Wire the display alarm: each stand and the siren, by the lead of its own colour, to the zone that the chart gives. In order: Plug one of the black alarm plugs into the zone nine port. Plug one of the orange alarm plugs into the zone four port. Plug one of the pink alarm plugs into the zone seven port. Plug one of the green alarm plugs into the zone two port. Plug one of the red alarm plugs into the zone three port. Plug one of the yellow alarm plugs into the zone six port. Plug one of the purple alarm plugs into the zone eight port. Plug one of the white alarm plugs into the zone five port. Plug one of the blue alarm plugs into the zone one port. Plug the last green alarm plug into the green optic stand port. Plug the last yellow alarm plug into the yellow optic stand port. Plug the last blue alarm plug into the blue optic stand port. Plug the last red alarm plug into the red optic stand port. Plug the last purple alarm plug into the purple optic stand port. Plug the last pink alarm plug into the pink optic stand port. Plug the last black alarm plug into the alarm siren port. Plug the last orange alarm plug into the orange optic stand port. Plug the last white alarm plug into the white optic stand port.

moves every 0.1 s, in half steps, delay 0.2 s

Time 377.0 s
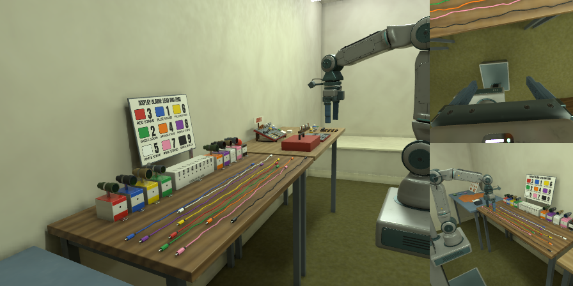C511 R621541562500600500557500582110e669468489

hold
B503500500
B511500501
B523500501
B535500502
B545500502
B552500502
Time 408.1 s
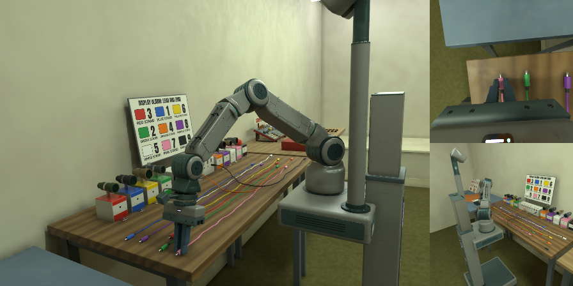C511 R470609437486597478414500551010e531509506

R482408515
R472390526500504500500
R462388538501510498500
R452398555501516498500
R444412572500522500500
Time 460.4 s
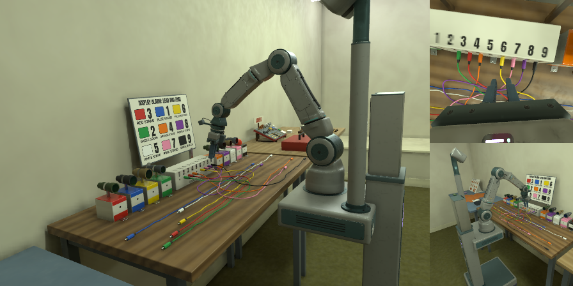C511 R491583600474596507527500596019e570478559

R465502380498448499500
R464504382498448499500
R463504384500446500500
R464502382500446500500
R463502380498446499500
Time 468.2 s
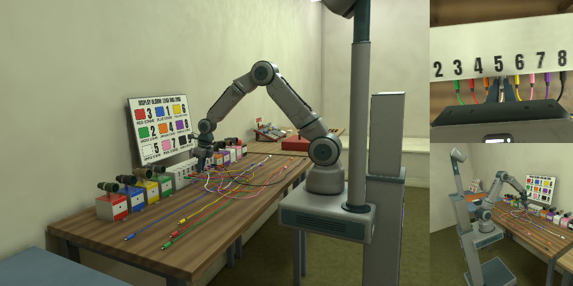C511 R477599601479597513552500586010e552489561

R482502511
hold
hold
R492500504
R497500501
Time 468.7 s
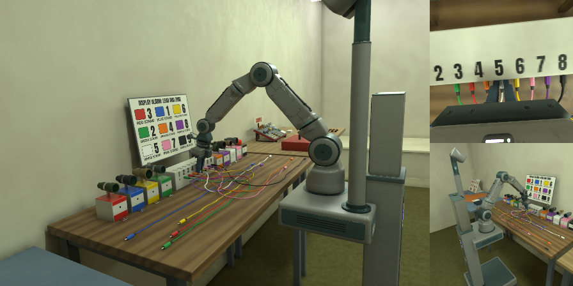C511 R476599601479597513552500586010e551490562

R500500500
R503500499
hold
R503500499
hold
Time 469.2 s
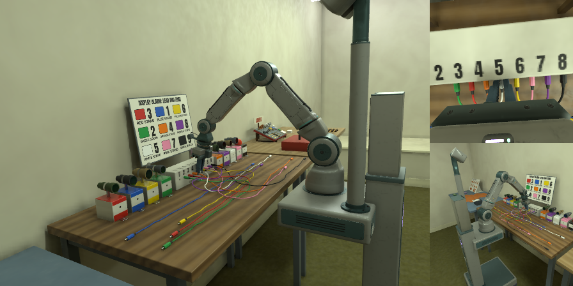C511 R476599601477596514552500586010e552489561

hold
R503500499500500500510
R503500499498500499509
hold
R500500500500500500500
R505490498
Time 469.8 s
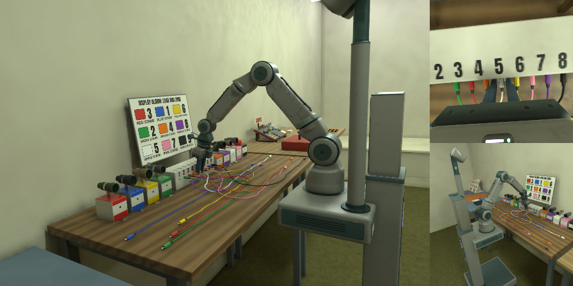C511 R476599601477597513552500586019e552489561

R511474493
R525450494500506500500
R544428496500518500500
R563428513500532500500
R578450543500542500500
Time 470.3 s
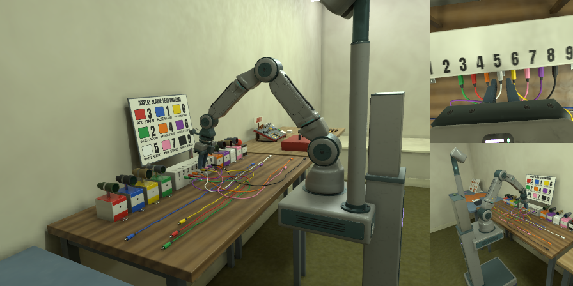C511 R480591600478596514555500584019e556485559

R581478566501548498500
R577496573501550498500
R571502571500550500500
R570504568500550500500
R568504567500550500500
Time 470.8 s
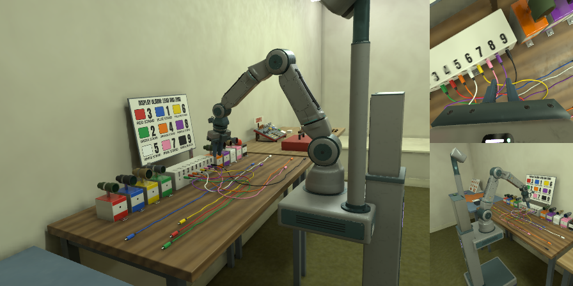C511 R501582614485596522584500555019e567478554

R567504565500550500500
R565502564500550500500
R566502567501550498500
R568504567501550498500
R569504570500550500500
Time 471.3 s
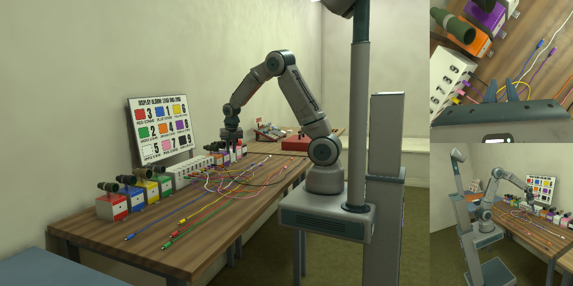C511 R519583632496596526599501510019e567479557

R572508573500550500500
R576516574500550500500
R571530571500544500500
R564544560500538500500
R548548544501528498500
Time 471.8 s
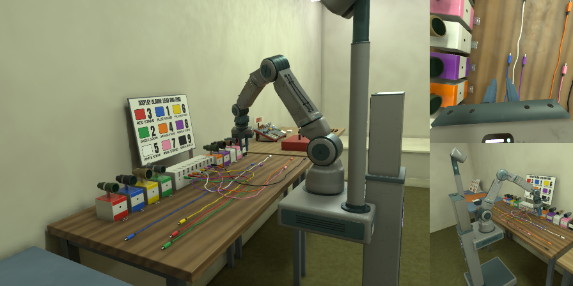C511 R539586651509597524593501464019e563484566

R530540525503514499500
R515526511502504501500
R508514507
R503508503500500500500
hold
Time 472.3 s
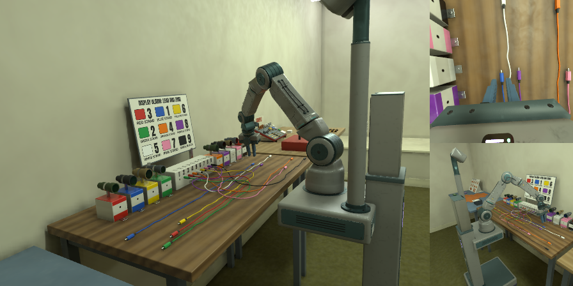C511 R548596660513597523586500449019e560490576

R500502500
hold
hold
R500498500
hold
hold
